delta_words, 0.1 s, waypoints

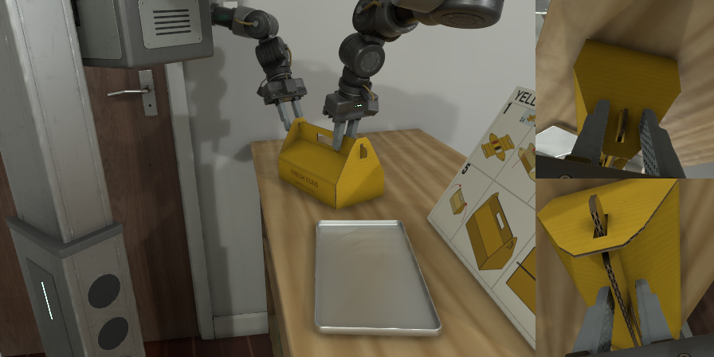R 156 296 995, -14 96 26, -88 0 -48, 22. L 55 293 1176, 24 86 -44, 88 0 48, 30. Base. Camera 422, -2 35 94, 100 5 0

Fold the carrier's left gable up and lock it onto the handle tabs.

R up 15 tipaway 0 open 33 L left 10 up 10 away 20 tipaway 0 open 33 B500500500
